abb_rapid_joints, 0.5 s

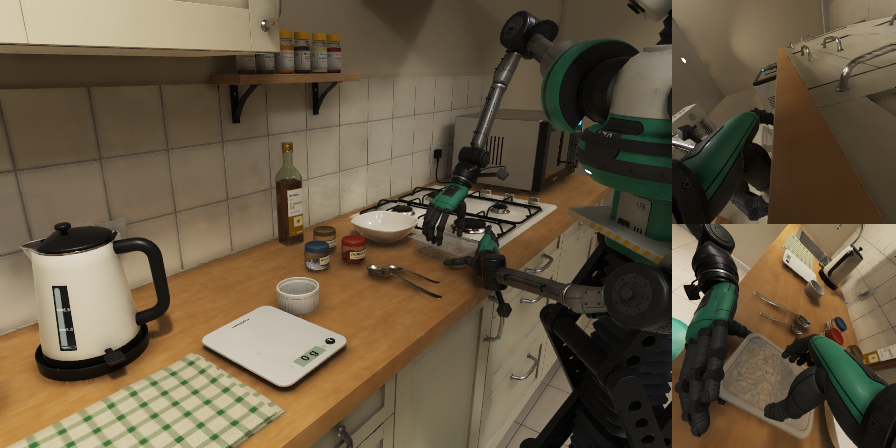R joints -3 120 -59 129 68 13 5, 231 -372 969, 0 -1 -100, 82 57 -1, 77, tips 14 -1 124, 21 90 125, 4 91 125, -13 93 121, -27 94 107. L joints 19 -2 -77 72 111 -28 -167, 198 -329 925, 41 -85 -32, 86 48 -19, 96, tips 3 11 120, 22 -100 124, 4 -137 114, -16 -139 103, -39 -125 83. Torso joints 420. Camera 603 745 1385, -6 -95 -32, -100 7 -1
T_ROB_R: MoveAbsJ [-3.1,119.8,-59.3,129.0,68.4,12.8,4.5], vmax, fine, tool0;
T_ROB_R: g_MoveTo 76.7;
T_ROB_R: Set_thumb [14.2,-0.9,124.1];
T_ROB_R: Set_index [20.6,90.3,125.4];
T_ROB_R: Set_middle [3.6,91.2,124.7];
T_ROB_R: Set_ring [-12.7,93.0,121.3];
T_ROB_R: Set_little [-27.2,93.8,107.2];
T_ROB_L: MoveAbsJ [19.0,-1.9,-77.0,72.1,111.3,-28.0,-167.4], vmax, fine, tool0;
T_ROB_L: g_MoveTo 96.0;
T_ROB_L: Set_thumb [3.3,10.9,119.6];
T_ROB_L: Set_index [21.8,-99.6,124.3];
T_ROB_L: Set_middle [4.3,-137.4,114.1];
T_ROB_L: Set_ring [-16.3,-139.2,103.0];
T_ROB_L: Set_little [-38.6,-124.8,83.5];
Set_torso [419.8];

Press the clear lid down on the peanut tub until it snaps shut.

T_ROB_R: MoveAbsJ [-2.9,119.7,-59.3,129.0,68.4,12.5,4.5], vmax, fine, tool0;
T_ROB_R: g_MoveTo 77.6;
T_ROB_R: Set_thumb [15.6,3.0,124.7];
T_ROB_R: Set_index [21.1,95.4,124.5];
T_ROB_R: Set_middle [4.7,94.3,125.8];
T_ROB_R: Set_ring [-12.8,92.4,121.3];
T_ROB_R: Set_little [-27.3,94.3,107.2];
T_ROB_L: MoveAbsJ [19.2,-2.0,-77.0,72.1,111.3,-28.0,-167.3], vmax, fine, tool0;
T_ROB_L: Set_thumb [2.3,9.9,119.6];
T_ROB_L: Set_index [21.6,-98.4,124.6];
T_ROB_L: Set_middle [4.9,-137.1,114.3];
T_ROB_L: Set_ring [-16.2,-139.0,103.8];
T_ROB_L: Set_little [-38.7,-124.9,83.5];
